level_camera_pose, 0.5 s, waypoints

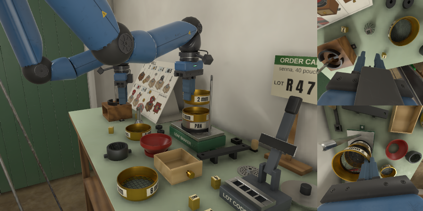R 101 182 767, 0 100 0, -74 0 -68, 4. L -158 239 959, 0 100 1, -3 1 -100, 30. Base. Camera 361, 0 27 96, 100 2 0
R525545442500600500426500432004 L460560490500600501497501400030 B500500500

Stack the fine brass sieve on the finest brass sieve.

R525550442500600500426500432000
